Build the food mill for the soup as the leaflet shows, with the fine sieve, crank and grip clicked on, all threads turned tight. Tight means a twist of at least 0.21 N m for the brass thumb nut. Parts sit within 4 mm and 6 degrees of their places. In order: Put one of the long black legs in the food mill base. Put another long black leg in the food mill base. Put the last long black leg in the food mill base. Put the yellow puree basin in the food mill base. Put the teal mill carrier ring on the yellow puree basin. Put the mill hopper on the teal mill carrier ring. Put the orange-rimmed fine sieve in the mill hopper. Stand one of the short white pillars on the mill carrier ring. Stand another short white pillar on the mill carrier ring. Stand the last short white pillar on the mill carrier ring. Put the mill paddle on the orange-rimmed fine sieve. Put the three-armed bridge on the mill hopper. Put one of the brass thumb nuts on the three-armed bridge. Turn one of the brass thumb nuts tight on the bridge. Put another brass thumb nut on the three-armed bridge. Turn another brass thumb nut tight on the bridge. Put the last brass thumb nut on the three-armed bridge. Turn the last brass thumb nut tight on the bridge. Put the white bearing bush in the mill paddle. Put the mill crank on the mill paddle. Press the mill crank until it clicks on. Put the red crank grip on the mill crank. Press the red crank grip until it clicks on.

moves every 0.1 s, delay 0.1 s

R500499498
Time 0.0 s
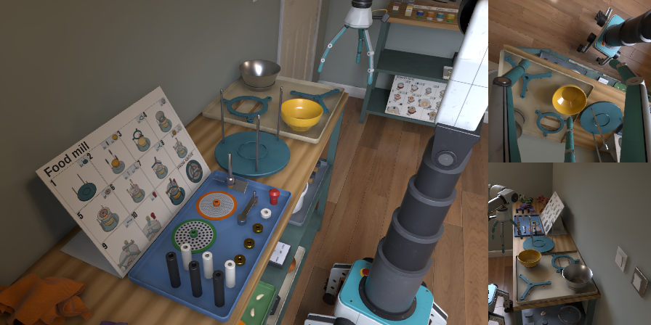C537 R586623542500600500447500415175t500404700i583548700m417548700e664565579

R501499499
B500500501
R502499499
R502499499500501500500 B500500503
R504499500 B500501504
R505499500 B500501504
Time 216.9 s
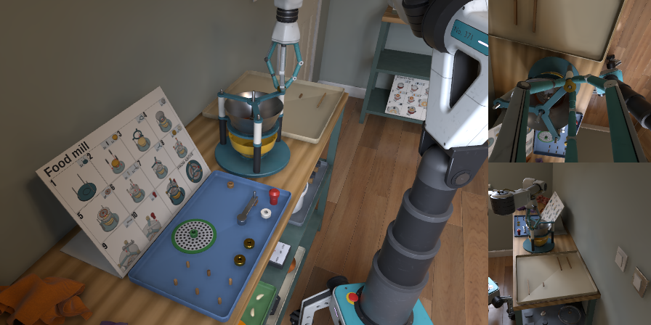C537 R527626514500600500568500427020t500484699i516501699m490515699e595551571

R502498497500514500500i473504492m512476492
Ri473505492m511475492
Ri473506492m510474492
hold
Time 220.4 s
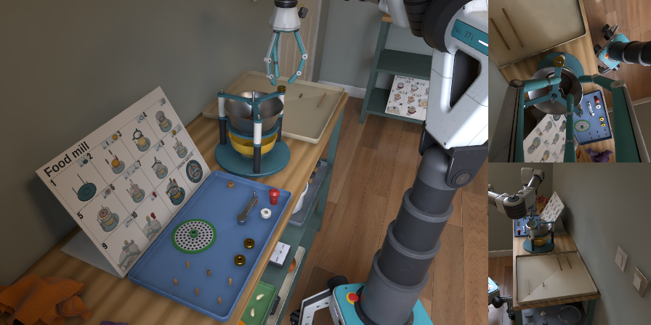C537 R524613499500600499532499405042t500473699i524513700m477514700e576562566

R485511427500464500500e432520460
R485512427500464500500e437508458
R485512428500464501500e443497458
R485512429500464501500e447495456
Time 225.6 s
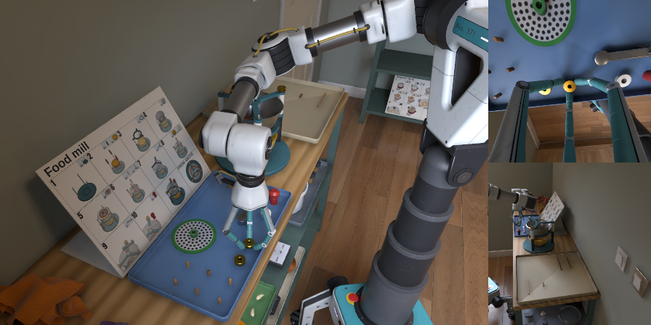C537 R501675401500600500588500547023t500482699i515509699m484509699e518589487

R500461505500496500500
R499449511501491500500i493495498m507497498
R496444523501482500500
R494445536500472500500
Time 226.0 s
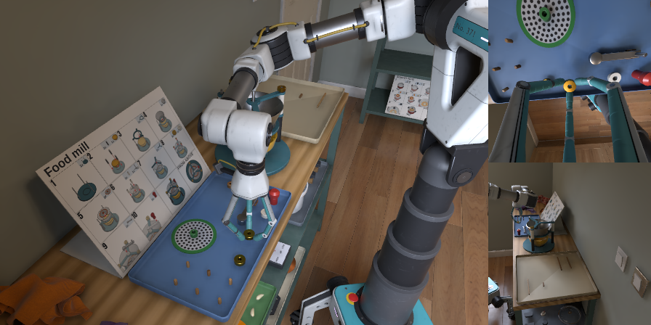C537 R500665402500600500587500550023t500482699i515509699m484509699e517585489

R492453549500463500500t500506498i492495497m508496497
R490460558500456500500
R490466563501452500500m507496498
R489470565501450500500
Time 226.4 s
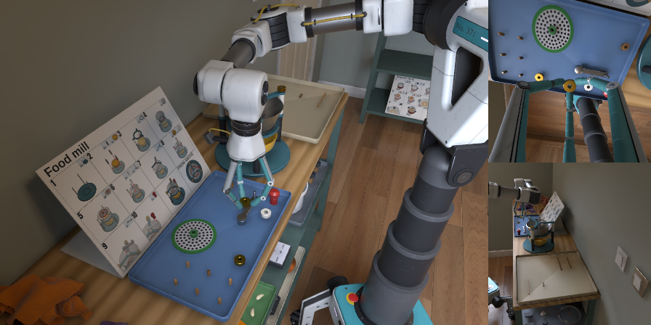C537 R498650416499600500564501576023t500483699i516509699m485509699e517575503

R489471566501449500500
R489472566500449499500
R488472566500449499500
R489473566500449499500
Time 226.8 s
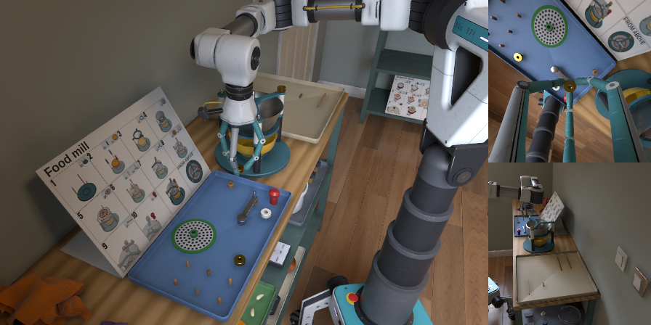C537 R494641437499600500516500599023t500483699i515509699m485509699e523568520

R489472566501449500500
R489472566501449500500
R489472566501448500500
R488472566500448500500
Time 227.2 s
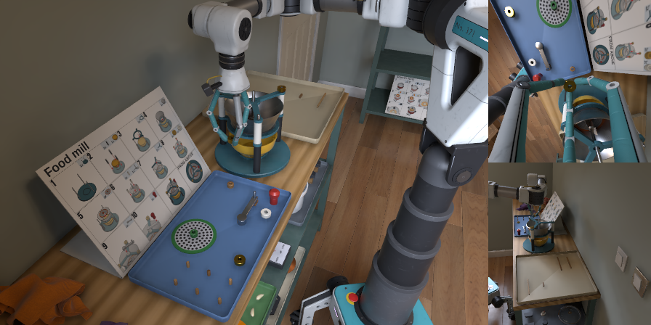C537 R490633458500600500462500593023t500483699i515509699m485509699e533563535

R488472566500448500500
R488472566500449500500
R489472566500449500500
R489472566501449500500
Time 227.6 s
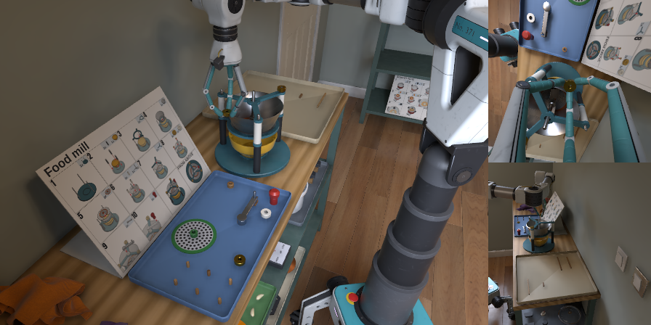C537 R486625479500600499419500559023t500483699i515509699m485509699e543559546

R489473563501450500500
R490475560501453500500
R491481552500459500500
R493489543500466500500
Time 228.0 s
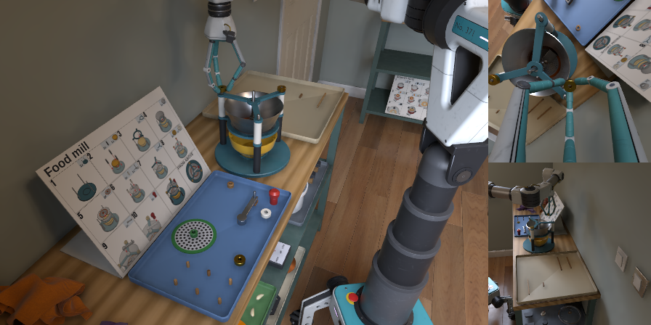C537 R482617499500600499400500509023t500483699i515509699m485509699e551556553

R496498528500477500500
R498505516501486501500e507498505
R500506506
R501504501
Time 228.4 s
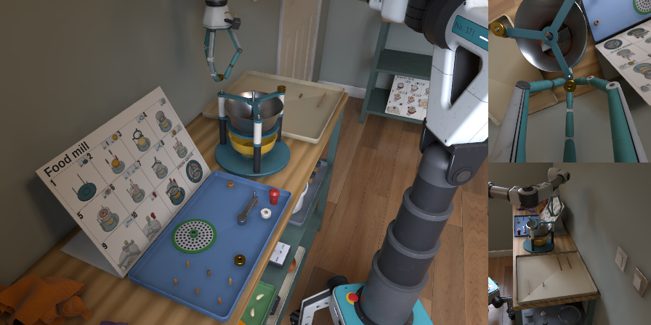C537 R479615510501600499402500479023t500483699i515509699m485509699e555555556

hold
hold
hold
hold
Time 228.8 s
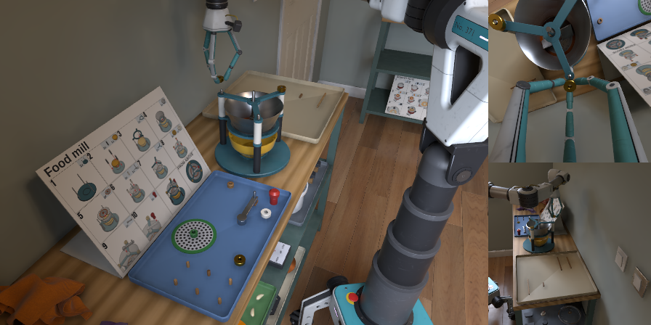C537 R479616511500600500403500477023t500483699i515509699m485509699e555555556

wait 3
R504505496
R506511493
R506514494
R504513496
R502511498
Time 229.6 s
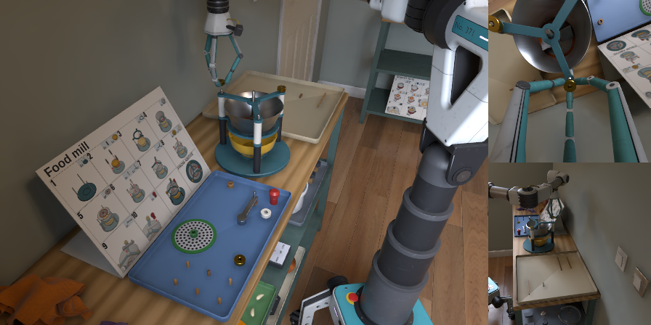C537 R480619510500600500403500477023t500483699i515509699m485509699e556556556

R502509498
R502506498
hold
hold
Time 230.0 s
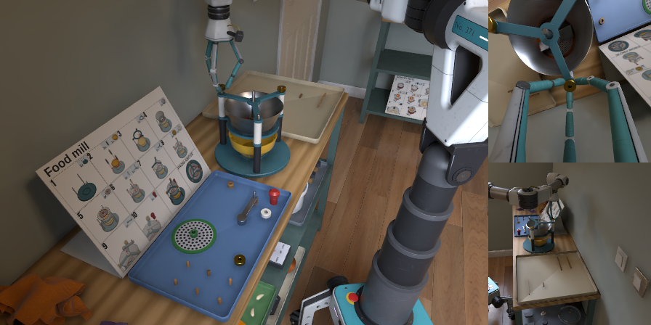C537 R481623509500600500403500477023t500483699i515509699m485509699e556557557

hold
hold
R501501499i490493497m509496497
R501503499500504500500t501506498
R501503499500525500500
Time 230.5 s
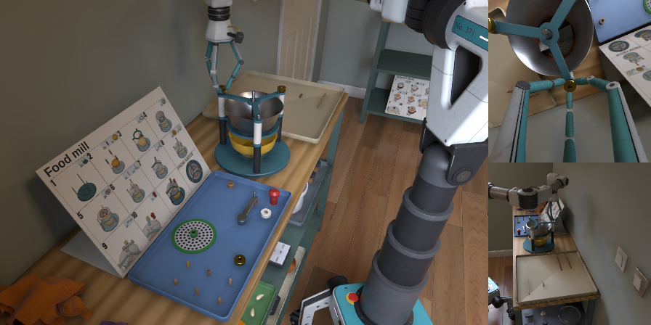C537 R481623509500600500403500477023t500483699i515509699m485509699e556557557

R502502499500549500500
R502500498500568500500
R502499498500577500500
R501499498500581500500e501498501
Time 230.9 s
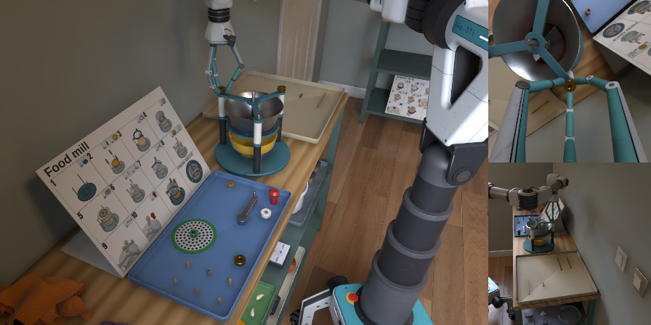C537 R481624510500600500401500516022t500482699i516508699m485509699e556557557

R501499498500583500500
R501499498500583500500i490495496m508494497
R501499498500583500500
R501499498500583500500
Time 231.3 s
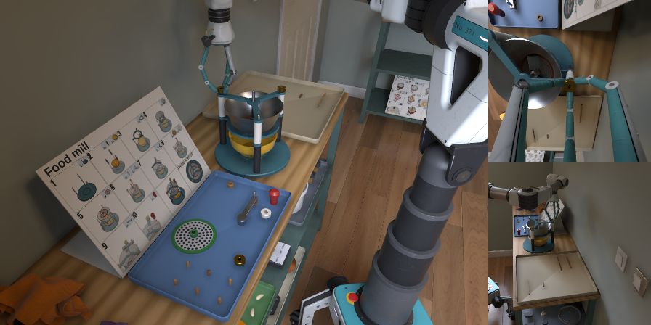C537 R481625509500600500449500586022t500482699i516508699m485509699e556557557

R501499498500583500500
R501499498500583500500
R500499498500583500500
R500499498501584500500e500500500
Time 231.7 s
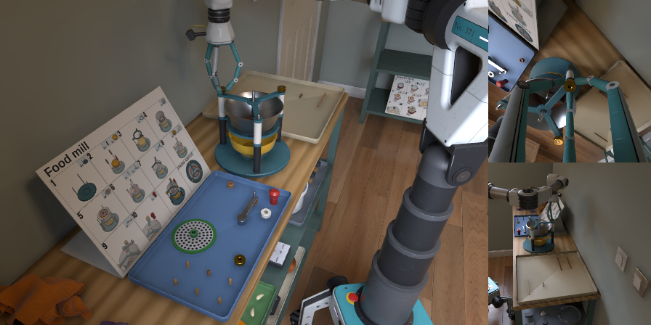C537 R481625509500600500535500594022t500483699i516508699m485509699e556558557

R500499498501584500500
R500499499501583500500
R501499499500583500500
R501498499500583500500
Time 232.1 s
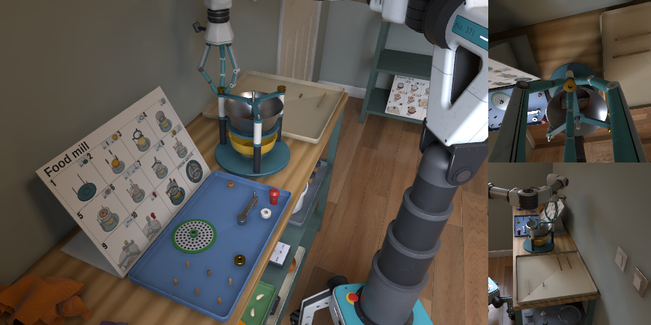C537 R480625509500600500595500531022t500483698i516509699m486510699e555558556

R501498499500583500500e501498501
R501499499500583500500t501505499i490496498m506494498
R501498499500583500500
R501499499500584500500t500504499i491497497m504495498
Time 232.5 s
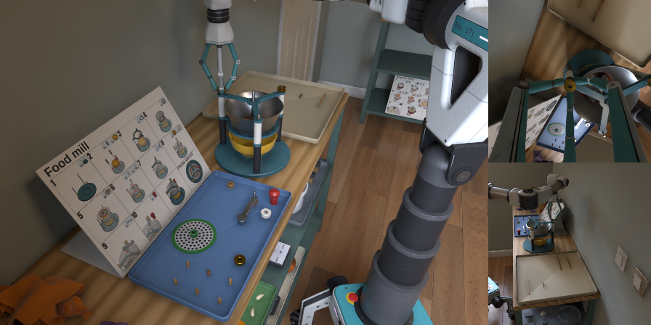C537 R480625509500600500584500446023t500483699i516508699m486509699e555558556

R501499499500584500500i491497497
R501499499500583500500
R501499499500583500500
R502499499500583500500
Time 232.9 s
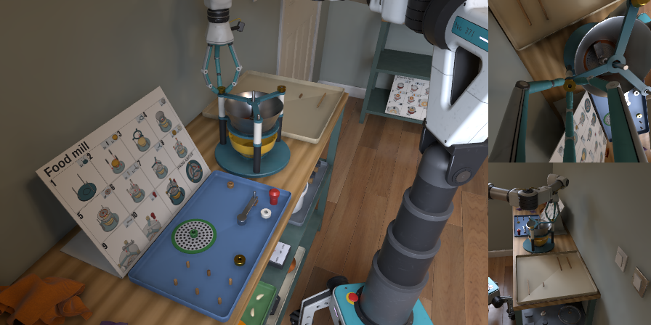C537 R480625509500600500510500400023t500482699i516508699m485508699e556558556

R502499499500579500500e503499502
R502498499500559500500
hold
hold
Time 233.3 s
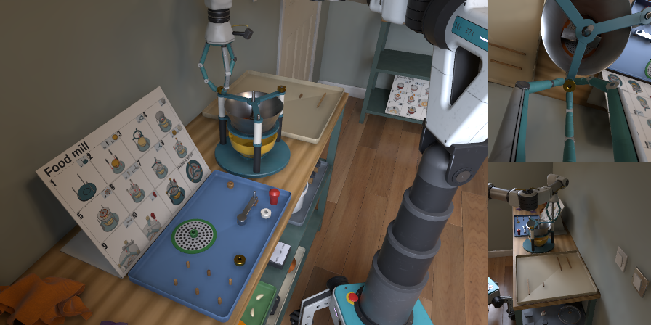C537 R481625509500600500433500426023t500482699i515508699m484508699e556558557

hold
Rt501506499m507497498
Ri492496498
R501499499t500505499i494497498m505497499
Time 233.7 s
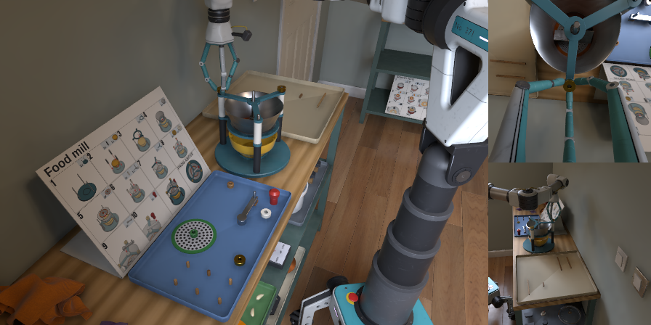C537 R481625509500600499424500435023t500482699i515509699m484509699e556558557

Rt500501499i498499499m502499499
Rt500499500i501500500m499500500
Rt500498500i501501500
Rt500498500i501501500m498501500
Rt500497500i502501500m498501500
Rt500498500i502501500m498501500
Ri502502500m498501500
R502498499500496500500t500499500
R502498499500476500500i501501500m499501500
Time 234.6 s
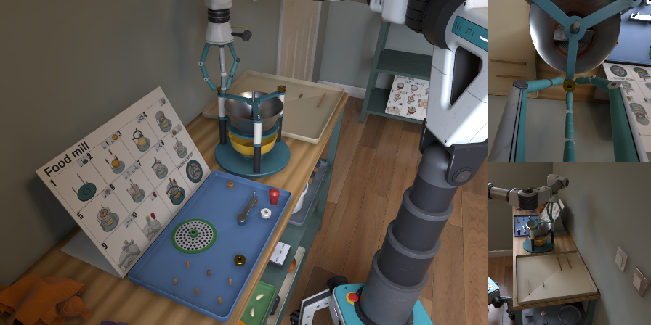C537 R480625509500600499424500435031t500478699i519511699m481510699e556558557

R501498499500451500500
R501498499500432500500
R501499499500422500500
R501499499501419500500
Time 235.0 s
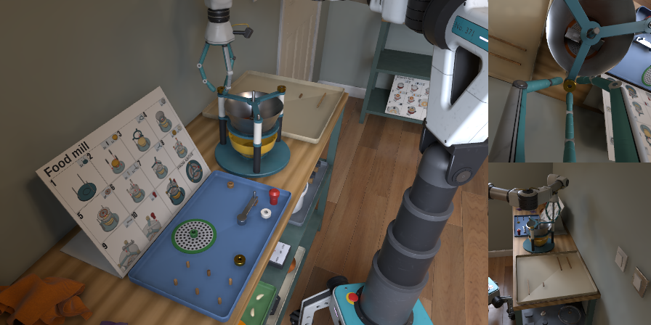C537 R481625509500600499455499411033t500477699i520512699m480511699e556558557

R501499499501417500500e500499500
R502498498500417500500
R502498498500417500500
R502498498500417500500
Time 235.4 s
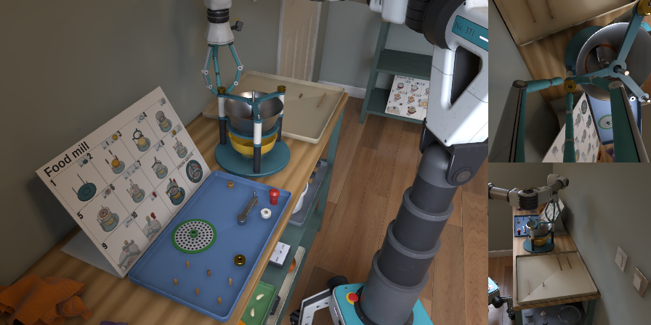C537 R480625510501600500540500408033t500477699i520512699m480511699e556558556

R501499499500417501500
R501499499500417500500e501497501
R501499499500417500500
R501498499500416500500
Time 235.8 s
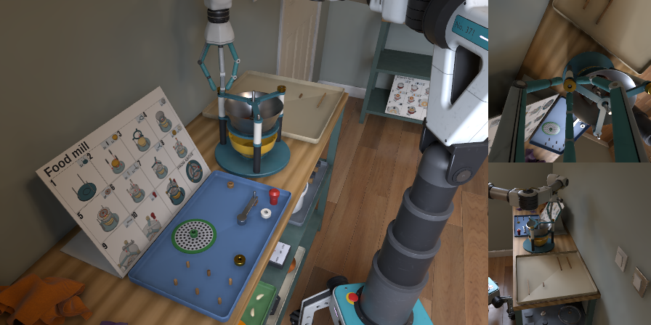C537 R481625509500600500596500474033t500477699i520512699m480511699e556558556

R501498499500416500500
R502498499500416500500
R502498499500417500500
R502498499500417500500
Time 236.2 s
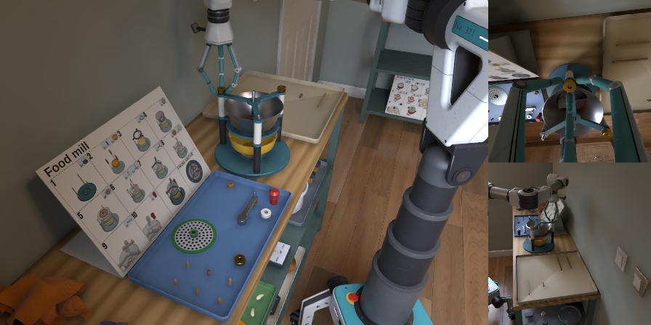C537 R480625509500600501581499559033t500477699i520512699m480511699e555557556

R501499499499417500500
R501499499499417500500e501497501
R501499499500417500500
R501498499500416500500
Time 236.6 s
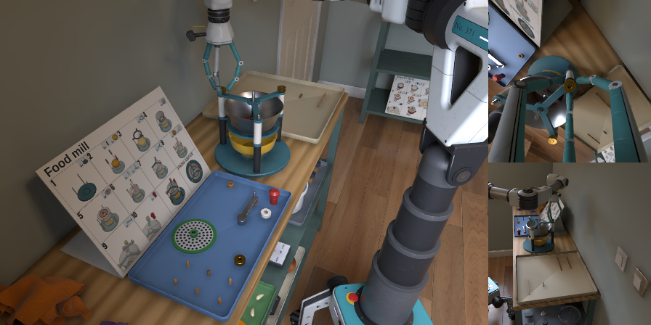C537 R481625509500600500504500600033t500477699i520512699m480511699e556558556

R502498498500416500500
R501498499500416500500
R501498499500417500500t500502500i498499500m501500500
R501499499500417500500t500504500i496498500m503498500
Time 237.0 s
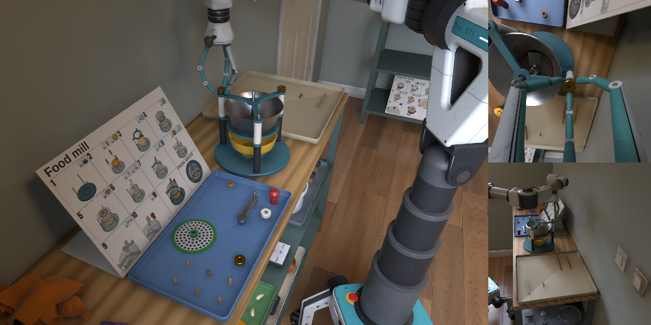C537 R481625509500600500424500566033t500477699i520512699m480511699e556557557

R501499499500421500500t500504500
R502499499500441500500t500504500i496498500m503498500
R501498499500470500500t500499500i497498500m503498500
R501498499500510500500t500502499i498498499m503499499e500498500
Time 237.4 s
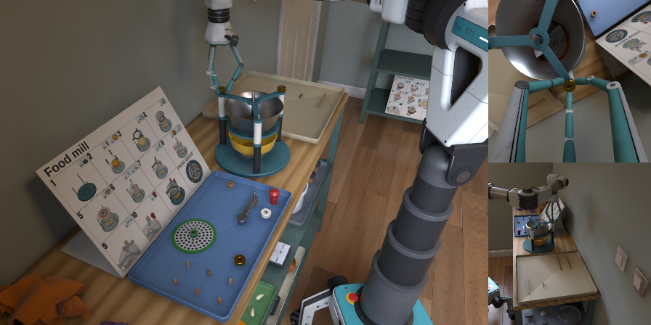C537 R480625509500600500401500488026t500481699i516510699m483509699e556558557

R501499499500544500500t500509497i490492496m511495496
R502499498500567500500t500516495i481488492m518490493
R502499498500577500500t500517494i478488491m520487492
R502498498500581500500t500511497i485493495m512490496
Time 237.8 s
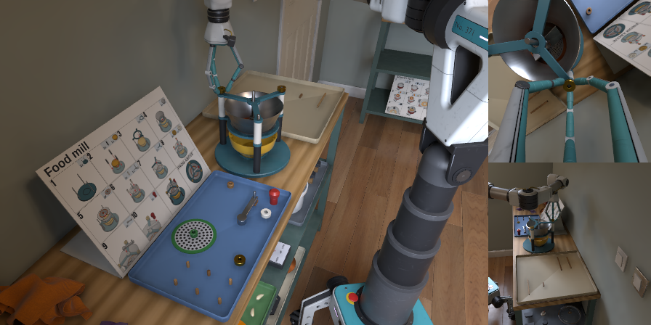C537 R480625509500600500401500515022t500482699i514508699m486510698e556557557

R501498498500583500500m512490495e501498501
R501498498500583500500i486491495
R501498498500583500500
R502498498500583500500
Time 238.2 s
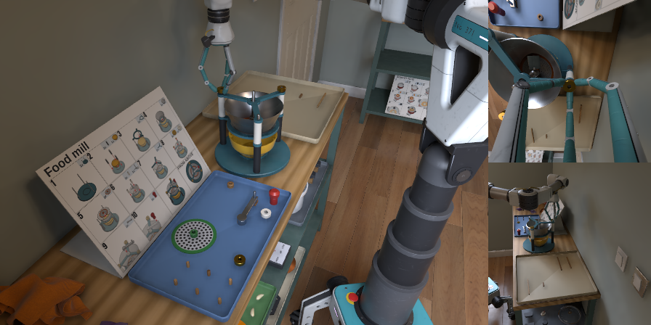C537 R480625509500600500448500585022t500483698i513510699m485509699e556557557

R502498498500584500500t500512496i484490493m516488493
R501498498501584500500t500514495i482488492m518487492
R501498498501584500500t500515495i480487491m520486491
R501498498501584500500
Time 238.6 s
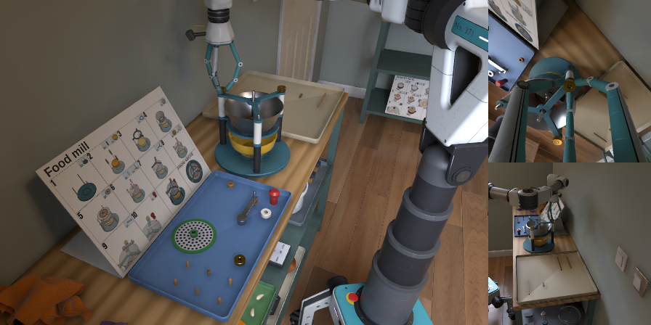C537 R481625510500600500534500594021t500483698i513509699m485509698e556558557

R501498498500583501500e500499500
R501498498500583501500m519485492
R501498498500583501500
R501498498500584500500
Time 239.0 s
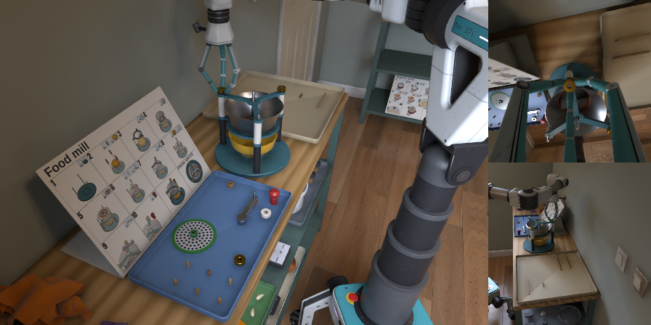C537 R481625509500600500595500532021t500483698i514509699m486509698e556558556

R500498498500584500500
R500498499500584500500
R501498499500584500500e501498501
R501498499500583500500
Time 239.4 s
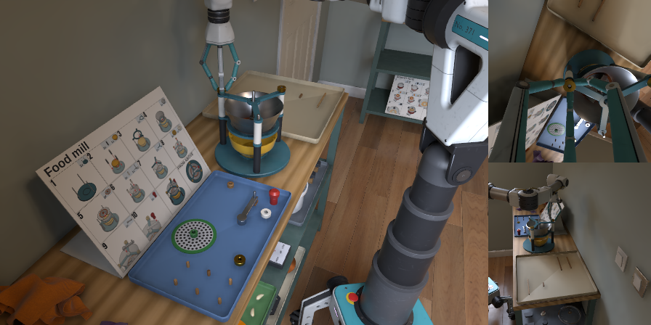C537 R481625509500600500584500446021t500483698i514509699m486509698e556558556

R501498499500583500500i479488491m517485492
R501498499500583500500t500510497i485492494m511489495
R501498499500584500500
R501498499500584500500
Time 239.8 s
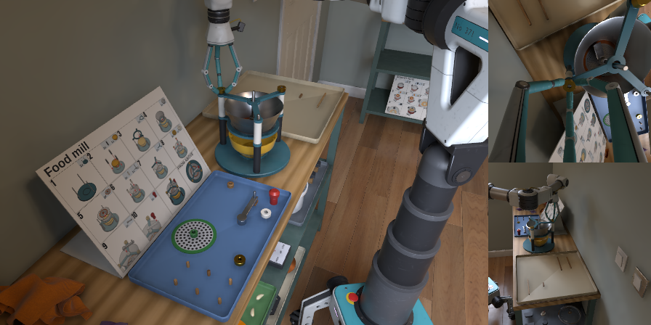C537 R481625509500600500510500401021t500482698i514509699m485509698e556558556

R501498499500580500500i486492495
R501498499500559500500
hold
R501498499500515500500
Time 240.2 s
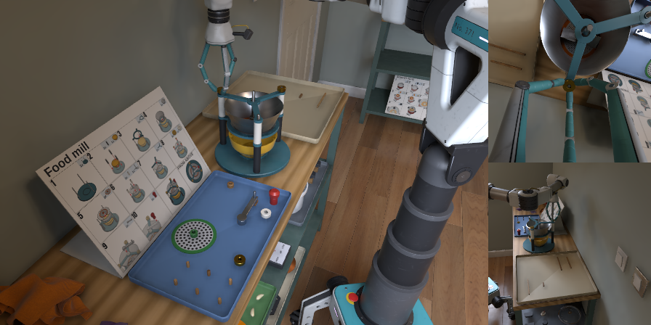C537 R480625509500600500433500426021t500482698i513509699m485508698e556559557

hold
hold
hold
Rt500508498i490494497m509493497
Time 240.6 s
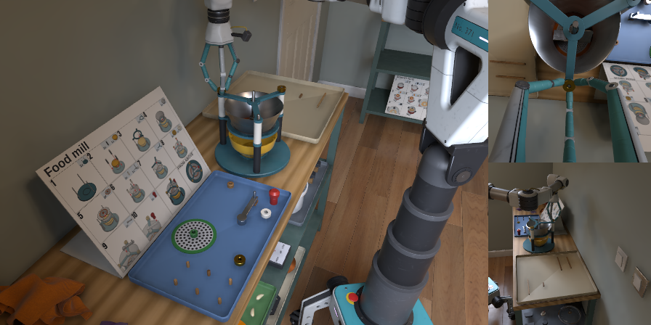C537 R480625509500600499424500435023t500481699i514509699m484509699e556559556

Rt500503499i496498499m503497499
Rt500499500i501500500m499500500
Rt500499500i501501500m499501500
Rt500498500i501501500m499501500
Rt500498500i502501500m498501500
R502499499
Ri503501500m498501500
R502499499500496500500t500499500i503501500
R502499499500475500500m499501500e500498500
R501499499500451500500m499501500
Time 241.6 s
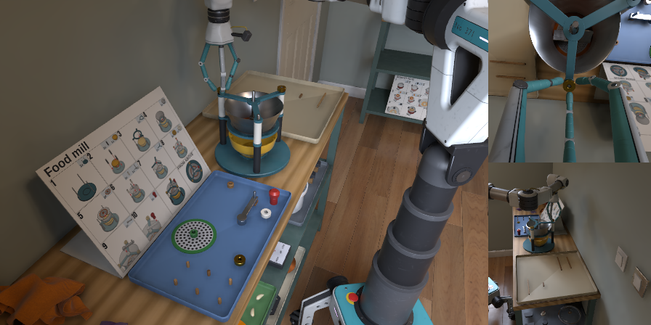C537 R480625509500600499424500435031t500478699i518511699m481510699e556559557

R501498499500432500500i501500500
R501498499500422500500
R501498499500419500500
R501499499500417500500e501498501
